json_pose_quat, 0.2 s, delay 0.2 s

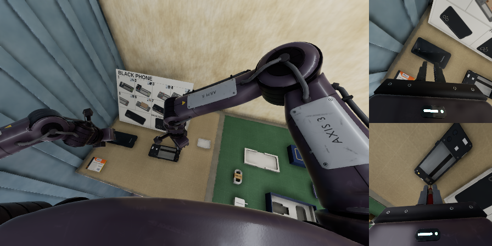R 416 67 909, 0 0 -100, 74 67 0, 10. L 402 383 971, 44 12 -89, 26 -97 0, 17. Base. Head 5 54. Camera 128 10 1510, 58 5 -81, 9 -100 0
{"right": {"position": [0.416, 0.067, 0.909], "rotation": [0.002, -0.406, -0.914, 0.000], "gripper": 0.010}, "left": {"position": [0.402, 0.383, 0.971], "rotation": [0.030, -0.964, -0.126, -0.231], "gripper": 0.017}, "base": [0.000, 0.000, 0.000], "head": [0.089, 0.942]}

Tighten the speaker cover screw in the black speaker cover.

{"right": {"position": [0.417, 0.067, 0.907], "rotation": [0.002, -0.279, -0.960, 0.001], "gripper": 0.000}, "left": {"position": [0.402, 0.382, 0.971]}, "head": [0.091, 0.943]}
